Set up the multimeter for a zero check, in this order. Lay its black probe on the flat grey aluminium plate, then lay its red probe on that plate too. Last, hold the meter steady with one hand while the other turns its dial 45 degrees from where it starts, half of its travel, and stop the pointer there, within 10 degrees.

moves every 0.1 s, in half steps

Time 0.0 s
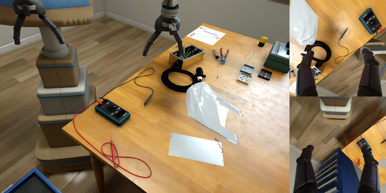C542 R412589416500600500599500517126t500426646i500574647e360507410 L527598426500600500402500483126t500575646i500426647e524501475

R496498503 L496496503
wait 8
L499498502t500499500i500501500
L495504502t500488500i500512500
L493510501
L493508501t500489500i500511500
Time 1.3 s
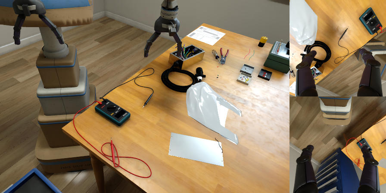C542 R412589416500600500598500517126t500426646i500574647e360507411 L526600426500600500402500483113t500565647i500435647e524502474

Lt500493500i500511500
Lt500494500i500511500
Lt500495500i500511500
Lt500494500i500511500
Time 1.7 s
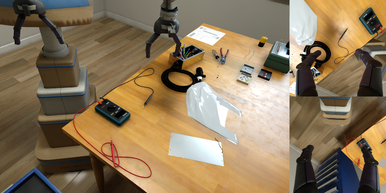C542 R412589416500600500598500517126t500426646i500574647e360507411 L526600426500600500402500483093t500557646i500447647e524502474

Lt500493499i500511496
L496494503t500493500i500511493
L495492504t500492500i500512487
Lt500492498i500512487
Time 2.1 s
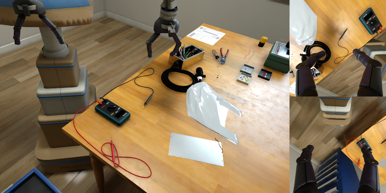C542 R412589416500600500598500517126t500426646i500574647e360507411 L526600426500600500402500483070t500549646i500462640e524502475

Lt500492494i500511490
Lt500492491i500510495
Lt500491489i500509499
Lt500489489i500505500
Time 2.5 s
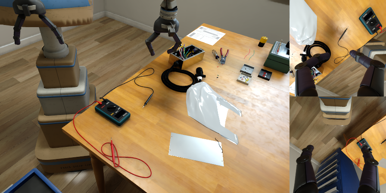C542 R412589416500600500598500517126t500426646i500574647e360507411 L526600426500600500402500483046t500537638i500475631e524502475

Lt500491493i500505500
Lt500493496i500504500
L502496505t500495499
L509494509498496499500t500495500
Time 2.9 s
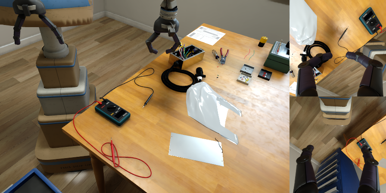C542 R412589416500600500598500517126t500426646i500574647e360507411 L526600426500600500402500483031t500527630i500480631e524502475

L515494515496494498500t500492500
L521492520496492498500t500494498i500505497
L527492526496490500500t500496500i500501500e506502526
L529494530496486500500t500498498i500507497e507502533
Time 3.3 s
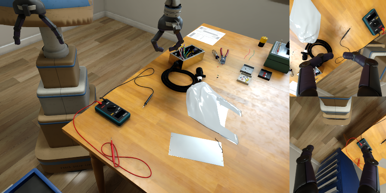C542 R412589416500600500598500517126t500426646i500574647e360507411 L530599429500600498402500478021t500520629i500482630e526503481

L530498537496486500500t500493496i500513493e510508540
L530502541495486502500t500500501i500498501e512516545
L528508545495484504500
L521514545494484506500
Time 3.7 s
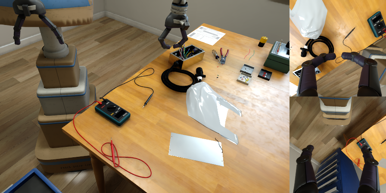C542 R412589416500600500598500517126t500426646i500574647e360507410 L537600437499600494406497467016t500518629i500486629e528506491

L513522543493486508500
L501530539494488511500e515544544
L490538535495490513500e516554541
L480544528496494516500e517562532
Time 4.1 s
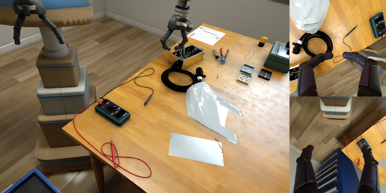C542 R412589416500600500598500517126t500426646i500574647e360507410 L538606445491599489410488459021t500520630i500481630e531514501

L469548520496498516500e515564526
L457552508496502516500e515568519
L445552497496506516500e514570508
L439550487496510516500e512570491
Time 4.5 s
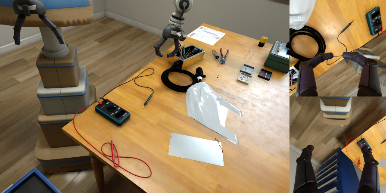C542 R412589416500600500598500517126t500426646i500574647e360507410 L532616447481597486412477459022t500520630i500481631e533527505

L436542479497516514500e513564480
L433536473496520511500e509558466
L433530468497524510500e507546458
L439522467497526505500
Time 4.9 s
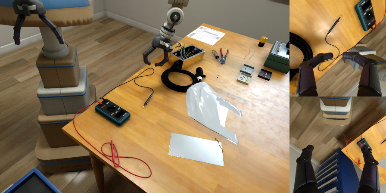C542 R412589416500600500598500517126t500426646i500574647e360507410 L517626441469594487410467473022t500520630i500481631e535538500

L446514466497530501500e504532447
Re505498503 L454508468497530496500e502516442
Re504498505 L466500470498530495500e500502441
L476494469499530490500e501490439
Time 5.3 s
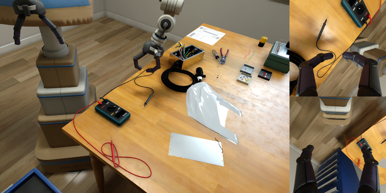C542 R412589416500600500598500517126t500426646i500574647e360507411 L508629434468594492406467493022t500520630i500481631e536542489

L489488474499530486500e500484441
L501484478500526484500e498478449
L508482481501524482500e495472454
L516480484500520479500e492464459
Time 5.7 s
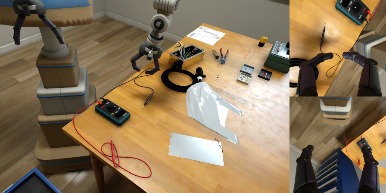C542 R412589416500600500598500517126t500426646i500574647e360507411 L508627429477597498403478512022t500520630i500481631e535538479

L521476486500518479500e491466466
L527474488499516481500e490468472
L527476492501512482500e492468477
L526476494500510484500e492468482
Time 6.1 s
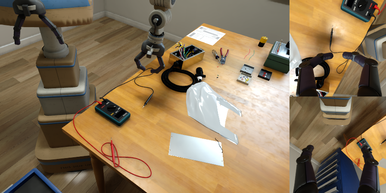C542 R412589416500600500598500517126t500426646i500574647e360507411 L514622426490600499403491523022t500520630i500481631e533531474

L523476496500508487500e492476485
L518480496501506489500e492480485
L513484498500504491500e493484487
L507490499499502493500
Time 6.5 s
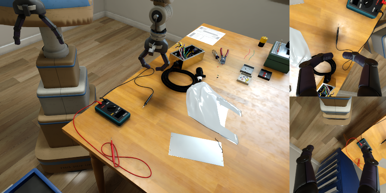C542 R412589416500600500598500517126t500426646i500574647e360507411 L518619425498600500404498527022t500520630i500481631e532526472

hold
L498496504
hold
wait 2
R497502501e504514497 L497500501
